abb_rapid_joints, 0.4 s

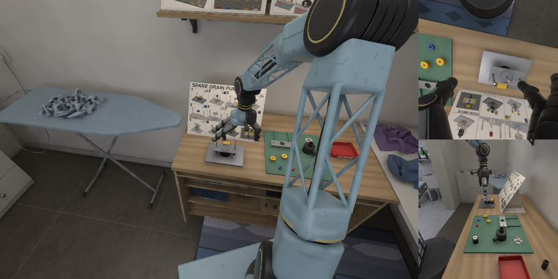R joints 30 29 23 111 -16 43 -72, 650 -126 958, 0 -1 -100, 27 96 -1, 132, tips 0 -79 176, 30 124 157, 0 76 178, -30 125 157. Torso joints 486. Camera 19 184 1639, 68 -17 -71, -24 -97 0
MoveAbsJ [30.1,28.7,22.7,111.4,-16.3,43.1,-72.0], vmax, fine, tool0;
g_MoveTo 132.0;
Set_thumb [0.0,-79.4,176.2];
Set_index [30.3,124.4,156.7];
Set_middle [0.0,76.0,178.3];
Set_ring [-30.3,124.6,156.8];
Set_torso [485.5];

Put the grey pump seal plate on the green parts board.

MoveAbsJ [24.3,30.1,21.6,107.8,-15.1,45.1,-62.6], vmax, fine, tool0;
g_MoveTo 132.6;
Set_thumb [0.0,-79.1,176.3];
Set_index [30.3,124.5,156.6];
Set_middle [0.0,76.4,178.2];
Set_ring [-30.3,124.7,156.7];
